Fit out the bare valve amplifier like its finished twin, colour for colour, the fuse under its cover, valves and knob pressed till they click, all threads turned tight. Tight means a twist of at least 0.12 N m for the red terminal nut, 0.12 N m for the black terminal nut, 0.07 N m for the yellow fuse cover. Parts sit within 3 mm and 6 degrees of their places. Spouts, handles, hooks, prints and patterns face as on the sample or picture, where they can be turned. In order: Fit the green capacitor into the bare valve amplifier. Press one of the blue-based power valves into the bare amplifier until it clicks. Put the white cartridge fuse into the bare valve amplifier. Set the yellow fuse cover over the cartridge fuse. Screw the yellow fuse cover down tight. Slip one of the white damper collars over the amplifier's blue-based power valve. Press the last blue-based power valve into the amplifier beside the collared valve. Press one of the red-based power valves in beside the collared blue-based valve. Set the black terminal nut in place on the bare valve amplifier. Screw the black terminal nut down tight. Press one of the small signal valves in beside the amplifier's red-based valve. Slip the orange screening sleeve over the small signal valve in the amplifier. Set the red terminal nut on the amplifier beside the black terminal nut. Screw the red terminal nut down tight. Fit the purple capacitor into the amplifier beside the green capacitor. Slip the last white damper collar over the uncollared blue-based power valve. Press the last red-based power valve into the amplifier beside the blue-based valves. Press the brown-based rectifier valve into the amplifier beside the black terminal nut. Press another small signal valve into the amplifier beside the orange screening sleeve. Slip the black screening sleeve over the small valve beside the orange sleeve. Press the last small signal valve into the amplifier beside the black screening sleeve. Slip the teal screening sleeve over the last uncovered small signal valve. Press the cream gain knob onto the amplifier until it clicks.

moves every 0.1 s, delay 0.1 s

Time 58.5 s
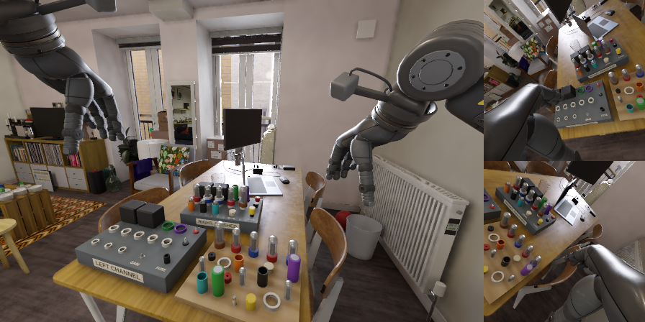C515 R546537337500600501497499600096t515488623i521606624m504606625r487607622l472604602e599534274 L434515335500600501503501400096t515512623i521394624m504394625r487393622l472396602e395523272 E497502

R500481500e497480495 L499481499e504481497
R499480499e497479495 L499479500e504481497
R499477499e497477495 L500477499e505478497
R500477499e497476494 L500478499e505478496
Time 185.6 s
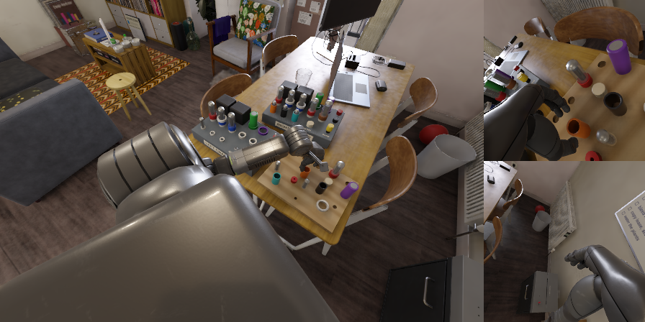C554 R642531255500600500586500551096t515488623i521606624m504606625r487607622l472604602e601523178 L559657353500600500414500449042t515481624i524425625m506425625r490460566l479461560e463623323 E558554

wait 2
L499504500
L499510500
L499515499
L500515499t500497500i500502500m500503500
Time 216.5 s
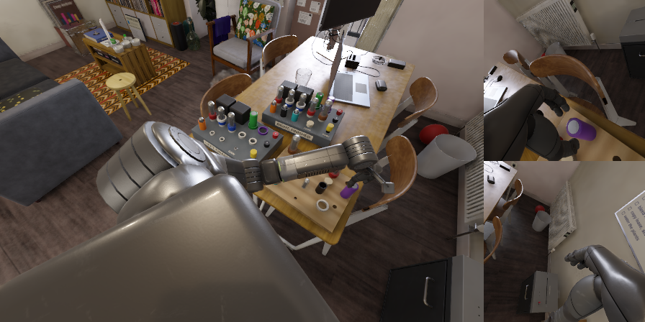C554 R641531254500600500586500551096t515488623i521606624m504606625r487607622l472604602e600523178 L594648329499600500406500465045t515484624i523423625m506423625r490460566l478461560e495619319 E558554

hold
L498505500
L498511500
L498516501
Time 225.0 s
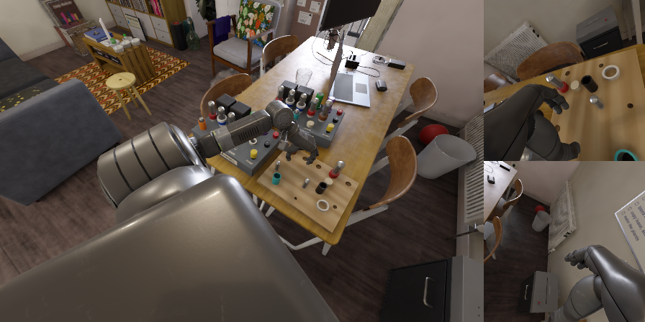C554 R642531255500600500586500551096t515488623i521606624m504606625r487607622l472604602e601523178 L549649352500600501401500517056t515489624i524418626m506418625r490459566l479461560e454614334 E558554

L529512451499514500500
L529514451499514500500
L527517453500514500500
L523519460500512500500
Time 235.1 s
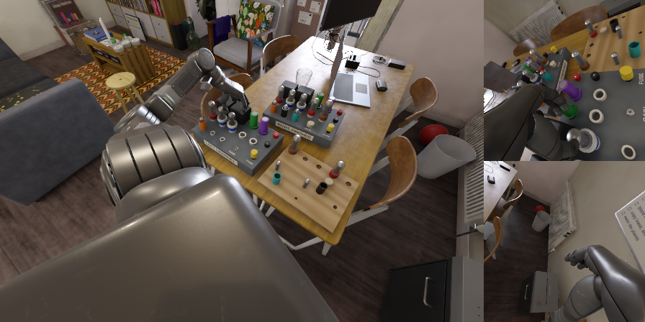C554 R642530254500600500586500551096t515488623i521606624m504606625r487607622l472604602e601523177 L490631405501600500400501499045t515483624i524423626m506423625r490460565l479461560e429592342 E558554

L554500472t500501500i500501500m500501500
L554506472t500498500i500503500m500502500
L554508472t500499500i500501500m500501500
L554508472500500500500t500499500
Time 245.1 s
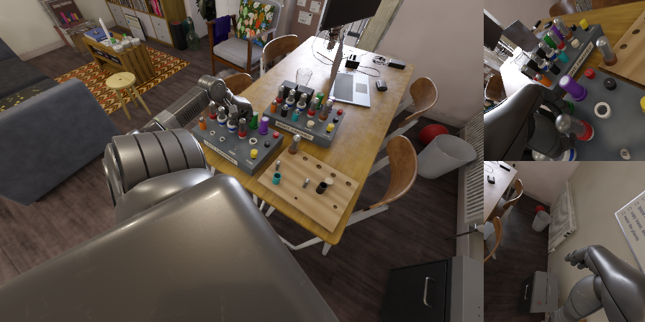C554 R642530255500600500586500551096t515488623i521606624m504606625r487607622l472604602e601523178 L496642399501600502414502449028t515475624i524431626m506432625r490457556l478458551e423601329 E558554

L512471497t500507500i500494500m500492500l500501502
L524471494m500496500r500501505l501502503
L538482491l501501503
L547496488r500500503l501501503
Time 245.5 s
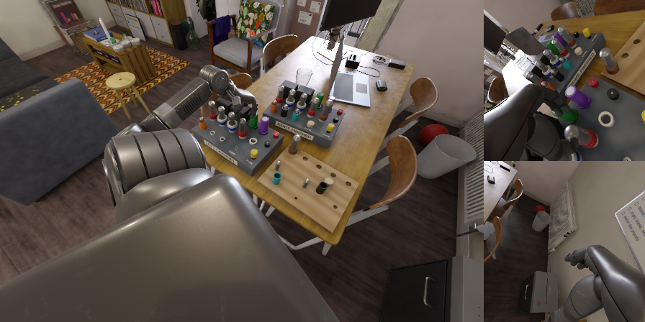C554 R642530255500600500586500551096t515488623i521606624m504606625r487607622l472604602e601523177 L500632398501600502414502449044t515482624i524424626m506423625r490459561l478460555e424598333 E558554

L552506488499500500500r500500502
L553511488r500500502l500500502
L552513488
L551513487500500500500r500501501
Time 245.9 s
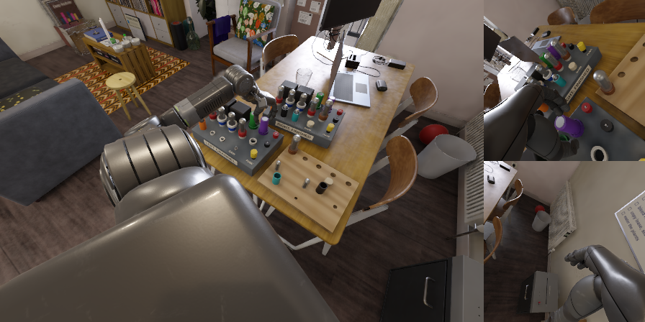C554 R642530255500600500586500551096t515488623i521606624m504606625r487607622l472604602e601523177 L520633393500600501414501449046t515484624i524423626m506423625r490459565l479461558e434599340 E558554

L551513487r500501501
L549512488
L544511489500501500500
L535508491
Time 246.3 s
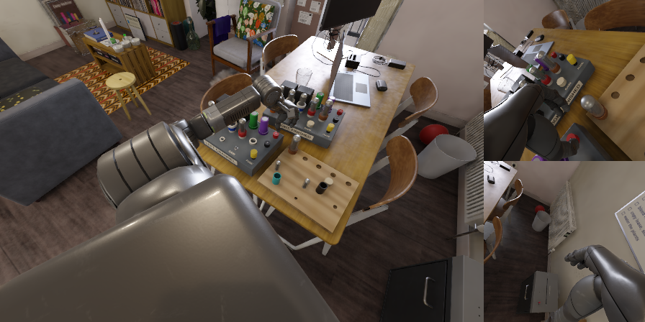C554 R642530255500600500586500551096t515488623i521606624m504606625r487607622l472604602e601523177 L540639388500600500414500448046t515484624i524423626m506423625r490460566l478461559e451605342 E558554

L525506493
L516503495
L507501497
L502499498
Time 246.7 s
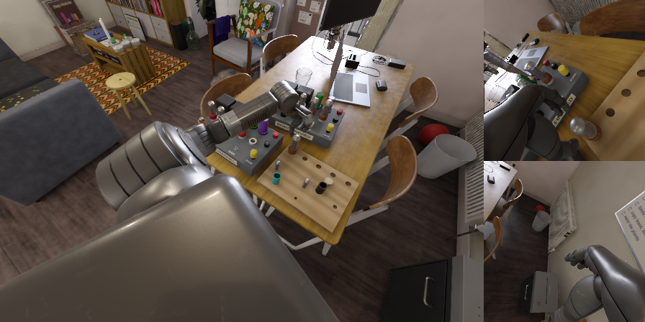C554 R641531255500600500586500551096t515488623i521606624m504606625r487607622l472604602e601523177 L552643385499600500414500449046t515484624i524423626m506423625r490460566l478461559e461608341 E558554

hold
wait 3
L498500500
hold
hold
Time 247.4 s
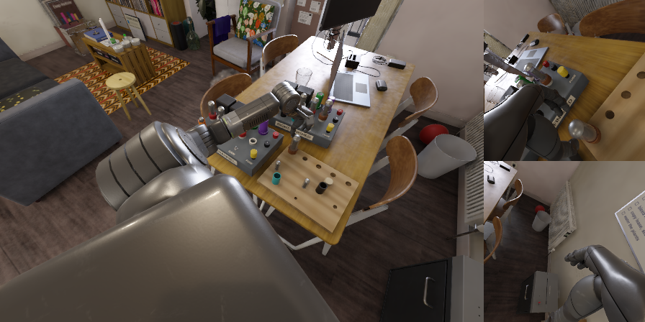C554 R642530254500600500586500551096t515488623i521606624m504606625r487607622l472604602e601523177 L552643385500600500414500449046t515484624i524423626m506423625r490460566l478461559e461608341 E558554

hold
L499508499
L499517499
L499524498
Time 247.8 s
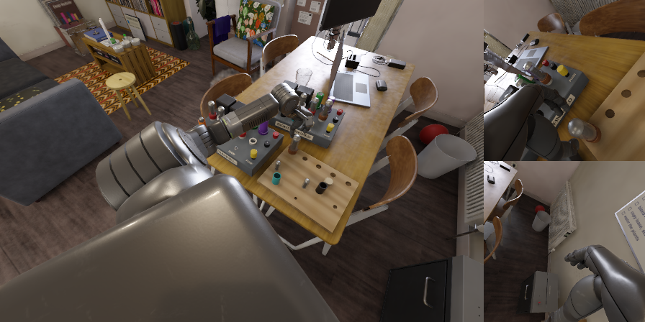C554 R642530255500600500586500551096t515488623i521606624m504606625r487607622l472604602e601523177 L552645385500600500414500449046t515484624i524423626m506423625r490460566l478461559e461608341 E558554

L500523499t500497500i500504500m500503500
L499517499t500492500i500509500m500508500
L499509499t500488500i500511500m500511500
Lt501490499i499505499m500504499r500500499
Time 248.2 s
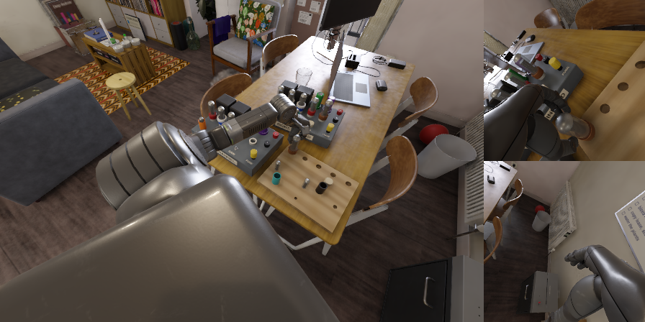C554 R642531255500600500586500551096t515488623i521606624m504606625r487607622l472604602e601523177 L552654385500600500414500449035t515479624i524429626m506428625r490460566l478461559e461611338 E558554

L500500499t502478494i498511497m500509497r500500497l501499498
Lt504465486i498518494m499516493
Lt504463484i498521493m499518492r500500497l501499497
Lt504463484i497523492m500520492r500500497
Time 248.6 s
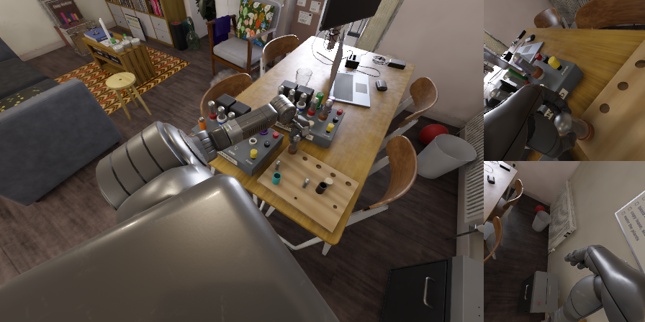C554 R642530255500600500586500551096t515488623i521606624m504606625r487607622l472604602e601523178 L552654385500600500414500449026t515473624i524431625m505431625r490460563l479460557e461611338 E558554

L499498499t504464485i497522493m500519493l500500498
L499489499t503466486i497520493m500518493r500500497l500500498
L497478499t503470488i497517495m499515494l500500498
L491464500t502474491i497514496m500512496r500499497l500499498
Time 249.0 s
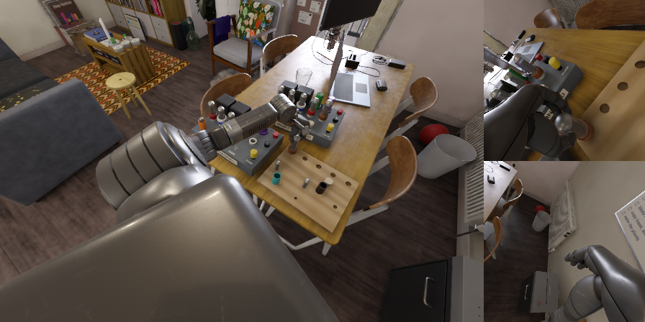C554 R642531255500600500586500551096t515488623i521606624m504606625r487607622l472604602e601523177 L552652385500600500414500449026t515473624i524432625m506432625r490460560l479460554e461611338 E558554

L482458501t502478493i498512497m500510497l500499498
L469459502t502481494i499511497m500509497r500499498l500499498e474486507
L458465502t501483495r500499498l500499498
L450475502499500500500t501484496i498510497m500508497
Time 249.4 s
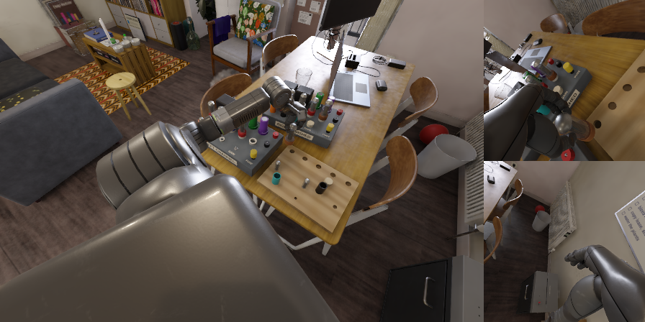C554 R641531254500600500586500551096t515488623i521606624m504606625r487607622l472604602e601523177 L543637386500600501414500449027t515474624i524432626m506431625r490459557l478459552e454606342 E558554

L446481503t501482495i498511497m500509497r500499499
L445487503t502478494i498512497m500510497r500498499
L446491503t503475492i498513496m500511496
L452497502t503474491i498514496m499512495
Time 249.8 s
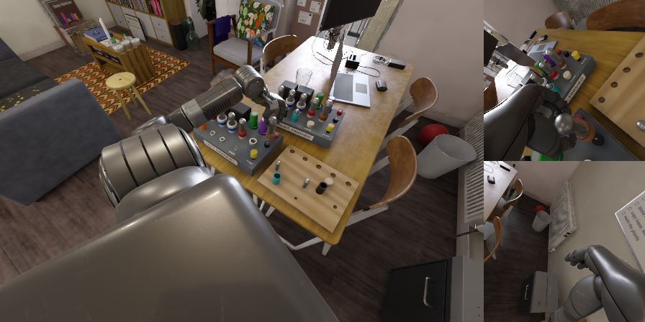C554 R642531255500600500586500551096t515488623i521606624m504606625r487607622l472604602e601523177 L522630388500600500414500449027t515474624i524432625m506432625r490457556l478458551e436599341 E558554

L459503501
L473509501t503475492i498513496m500511496
L485512500
L495510500
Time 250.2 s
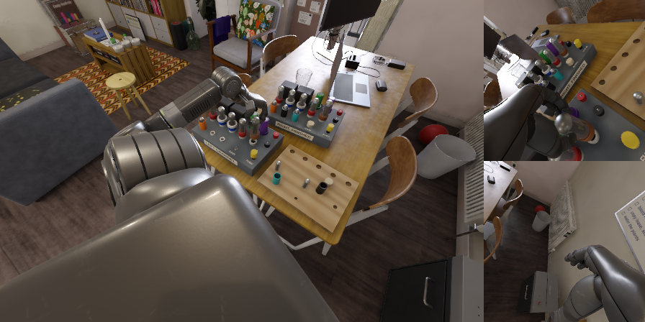C554 R642531255500600500586500551096t515488623i521606624m504606625r487607622l472604602e601523178 L508632389500600500414500449027t515474624i524432625m506432625r490457555l478458551e425598334 E558554

L499505499
Lt502477492
L500499499
L500499499
hold
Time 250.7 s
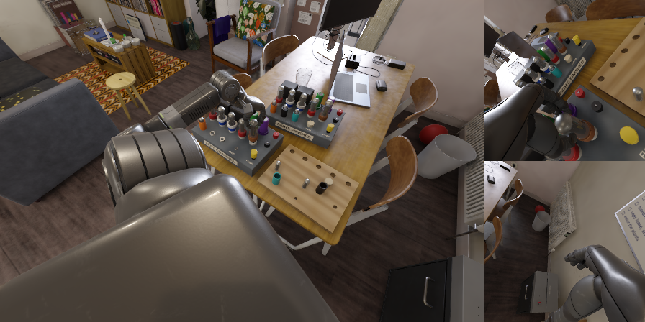C554 R642531255500600500586500551096t515488623i521606624m504606625r487607622l472604602e601523177 L507635389500600500414500449027t515474624i524432625m506432625r490457555l478458551e424599332 E558554

hold
Lt502475492
hold
L501498499
hold
L501498499
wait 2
L501500499
L501502499501500501500t503471490i498515496m499513495
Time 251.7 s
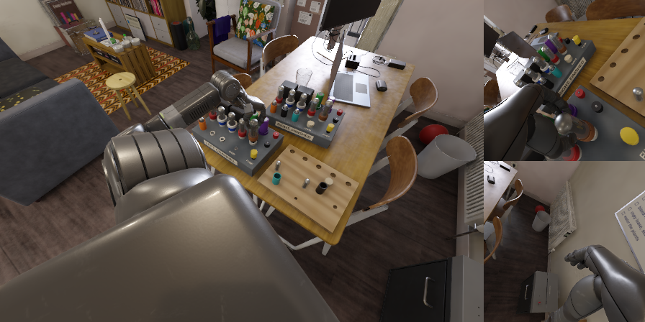C554 R642531255500600500586500551096t515488623i521606624m504606625r487607622l472604602e601523177 L507635389500600500414500449027t515474624i524432625m506432625r490457555l478458551e424599333 E558554

L501505499t504462484i497520494m499518493
L501506499t504461483i497521493m499518492
L500505499t504460482i497523492m500520492
L500504499
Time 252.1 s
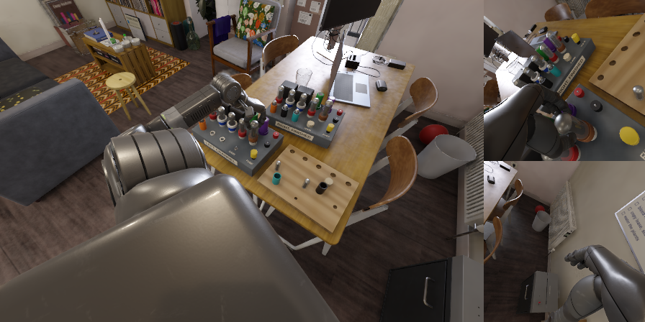C554 R642531255500600500586500551096t515488623i521606624m504606625r487607622l472604602e601523177 L507637389499600501414500449026t515473624i524432626m505432625r490457555l478458551e424600333 E558554

L499507498
L499510498t505462484i497521493m499519492
L498513498t505464485i497520493m499518492
L497515498t505466486i496519494m499518493
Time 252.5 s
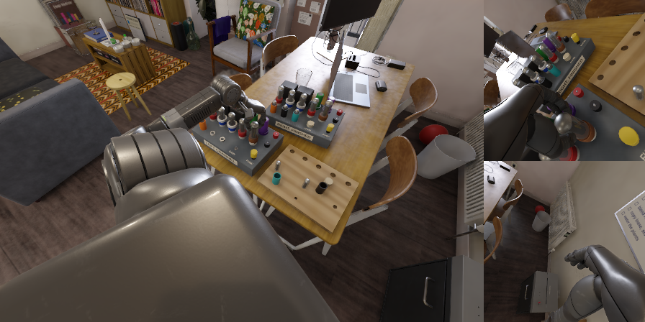C554 R642531255500600500586500551096t515488623i521606624m504606625r487607622l472604602e601523178 L508638389500600501414501449026t514473624i525433625m507432625r490457555l478458551e425600332 E558554

L497517498t505467487i496518494m499517494
L497518499t504467487m499516494
L497517498
hold
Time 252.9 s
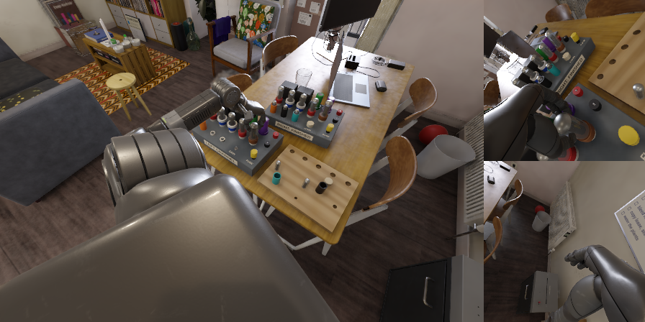C554 R642531255500600500586500551096t515488623i521606624m504606625r487607622l472604602e601523178 L507640390501600502414502449026t514474624i524433625m507432625r490457555l478458551e425601332 E558554

Lt505465486i497519494m499517493
Lt505464485i497520493m499518493
Lt505463485
L498512498t502480494i498510497m500510497
L499505498499500500500t501500500i499500500m501500500
L500501499500500500500t500501500i500499500m500499500
L500500499t500501500i500499500m500499500
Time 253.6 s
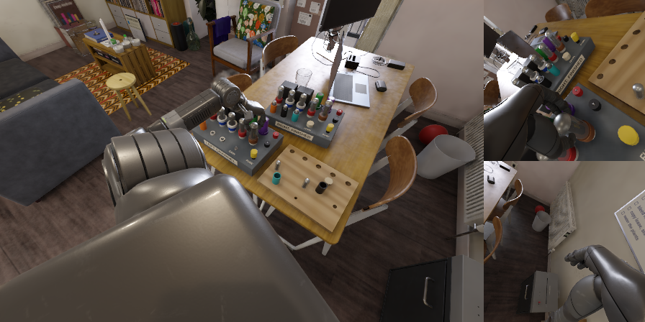C554 R642531255500600500586500551096t515488623i521606624m504606625r487607622l472604602e601523178 L507639390500600502414501449028t514474624i524432625m506431625r490457555l478458551e424601332 E558554

L500499499t500501500i500498500m500498500
Lt500502500i500498500m500498500
L500492498t501508500i500492500m500492500r500502504l500502503
L500482499t501507500i500494500l500501503
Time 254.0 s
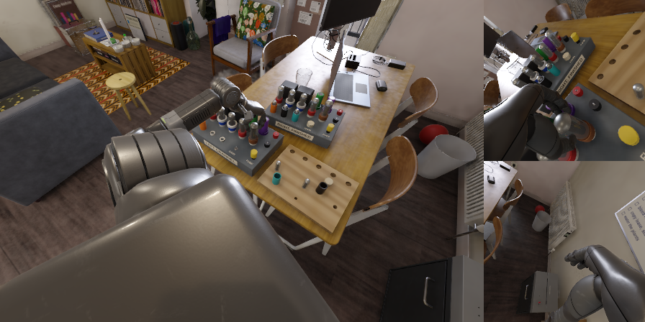C554 R642531255500600500586500551096t515488623i521606624m504606625r487607622l472604602e601523177 L507639389500600502414501449032t514477624i524430625m506429625r490457555l478458551e424601331 E558554

L506478493t501504500m500496500r500502507l501502506
L516486481m500501500r500500504l501500503
L526500470t500494500i499505500m500504500r500501506l501501505e509510498
L532515463499500500500t500495500m500504500e514518494
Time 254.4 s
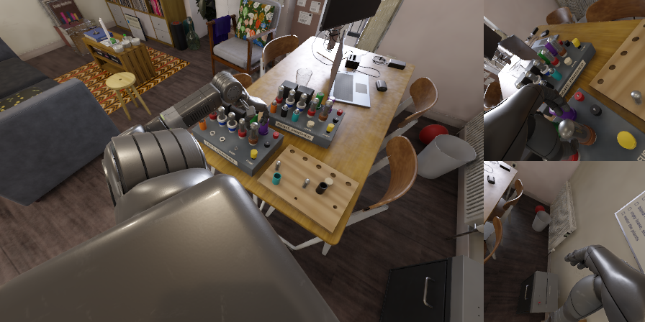C554 R642530255500600500586500551096t515488623i521606624m504606625r487607622l472604602e601523177 L510633386500600502414501449045t515483624i524424625m506423625r490459562l478460556e424600332 E558554

L534526461i500505500m500504500
L534531461499500500500t500501500i500501500m500500501
L531530465499500500500t501492499i500504499m500503499r500500499l500500499
L527528470t500500501i500501500m500502500r499500500l500501500
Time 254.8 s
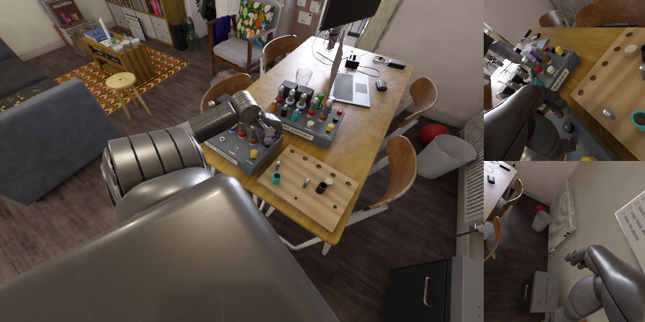C554 R642531255500600500586500551096t515488623i521606624m504606625r487607622l472604602e601523178 L522642371500600501414500449035t515478624i524429625m506427625r490460566l479461559e430608329 E558554

L519524478t500497500i500503500m500503500l500501500
L511519485t501488498i499506499m500507499r500499498l500500498
L505511493t500501500i500499500m500501500r501500500l500499500
L502505497r500500501
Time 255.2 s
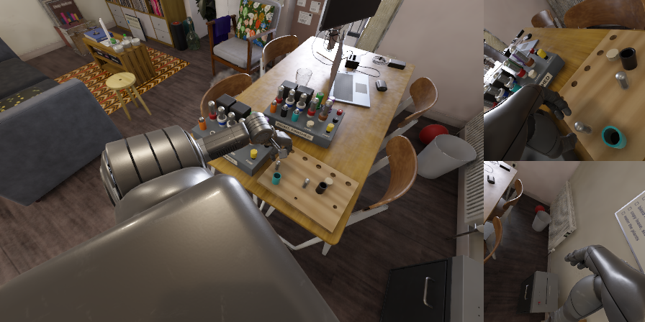C554 R642531255500600500586500551096t515488623i521606624m504606625r487607622l472604602e601523178 L531653361500600500414500449025t515472624i523433625m506431625r490460565l479461559e436615324 E558554

Lt499507501m500497501
hold
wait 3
L498499500
hold
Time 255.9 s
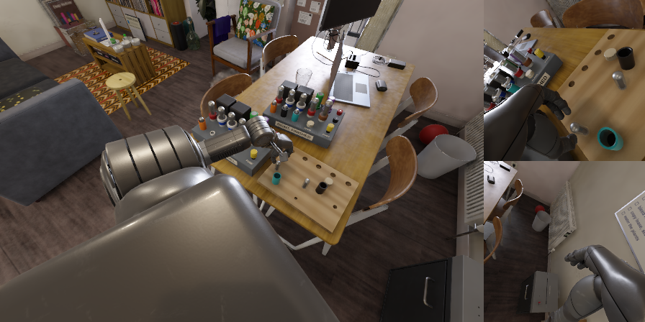C554 R642531255500600500586500551096t515488623i521606624m504606625r487607622l472604602e601523178 L531654361500600500414500449031t515476624i524430625m506430625r490460566l478460559e437615323 E558554

L499499500
hold
hold
L500506500
L500514500
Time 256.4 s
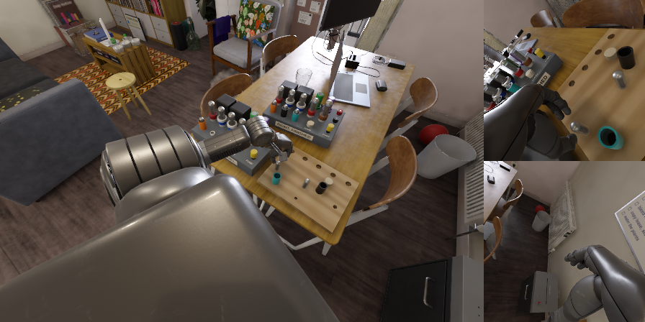C554 R642531255500600500586500551096t515488623i521606624m504606625r487607622l472604602e601523178 L531654361500600500414500449031t515476624i524430625m506430625r490460566l478460559e436615323 E558554

L499519499
L500518499t500497500i500502500m500503500
L500514499t500492500i500508500m500509500
L500508499t500488500i500512500m500511500
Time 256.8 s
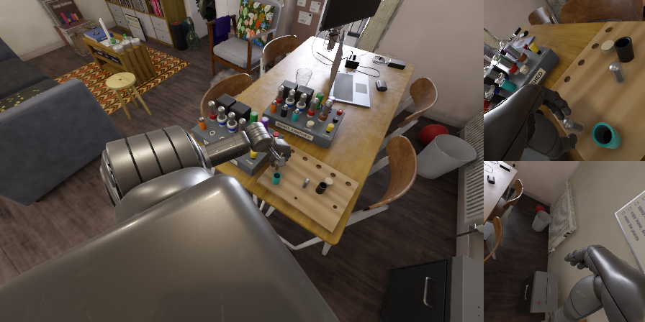C554 R642531255500600500586500551096t515488623i521606624m504606625r487607622l472604602e601523178 L531662361500600500414500449028t515475624i524431625m506432625r490460566l478460559e437617321 E558554

L500503500500500500500t501492498i500504499m500504498r500500499
Lt500502500i500501500m500501500r501500500
Lt501488496i499507498m500507497r500500499l501500499
Lt503475491i498514496m499514495r500500497l501500497
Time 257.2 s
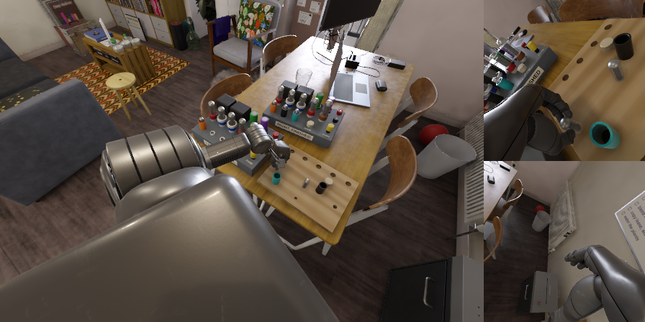C554 R642531255500600500586500551096t515488623i521606624m504606625r487607622l472604602e601523178 L531663361500600500414500449016t515469624i524438625m506438625r490460566l478460559e437617321 E558554

Lt504466484i497518493m499517492
L499498499r500500497l500500497
L499488499m499517492r500500497
L499476499t503468485l500500498
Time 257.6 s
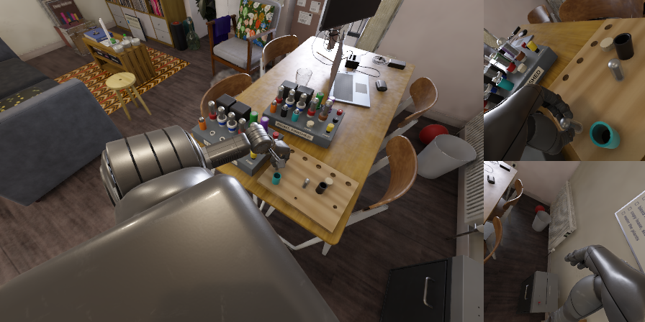C554 R642531255500600500586500551096t515488623i521606624m504606625r487607622l472604602e601523178 L531663361500600500414500449011t516466623i524440625m507440625r490460562l479460556e437617321 E558554

L497460501t503470486r500500497l501499498
L495449503t503472488i497516494m499516492l501499498
L490444506500499500500t503474489i497515494m499515493r500499497l500499498
L484445509t503476490i497514495m499514493l500500498
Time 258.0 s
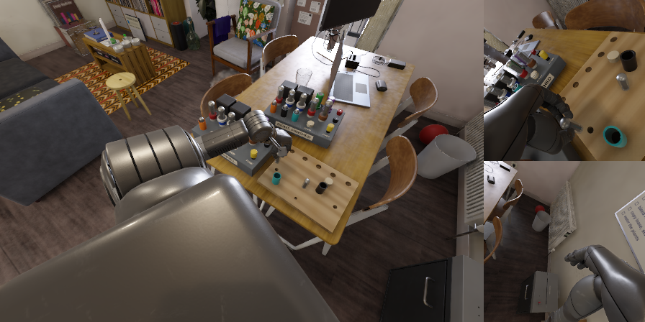C554 R642531255500600500586500551096t515488623i521606624m504606625r487607622l472604602e601523178 L529647362500600500414500449011t515466623i524440625m506440625r490460559l479459553e435614325 E558554

L473451514499498500500t502477491i497513495m500513494l500499498e483480512
L465460519499498500500r500499499l500499499e478481505
L456474524500497500500t502478491e474485495
L451487527500496501500r499499499e474490487
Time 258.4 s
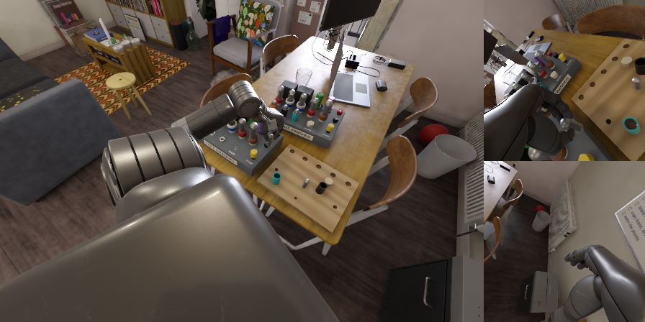C554 R642531255500600500586500551096t515488623i521606624m504606625r487607622l472604602e601523178 L518628369500600500416500446012t515466624i524440625m506440625r490459557l478458551e429606330 E558554

L449499528500496501500m499512494r499499499e476495482
L450504529500497500500t502477491m499513494
L450507529500497500500t502476491r500499499
L449506529500496500500t502475490i498514495
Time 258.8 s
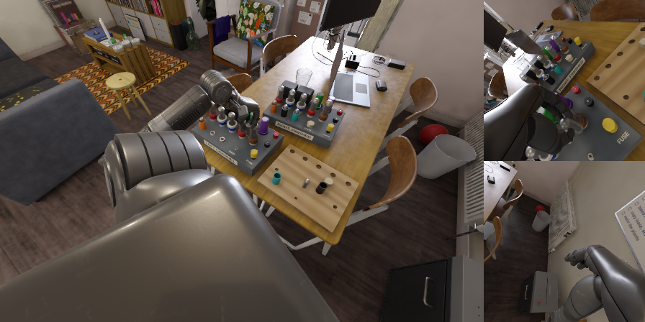C554 R642531255500600500586500551096t515488623i521606624m504606625r487607622l472604602e601523178 L498628381501600500418500442012t515466623i524440625m506440625r490458556l478458551e419603324 E558554

L450507528500496501500
L450509528501496501500
L451512528501496501500i497513495
L452516527500496501500t503476491
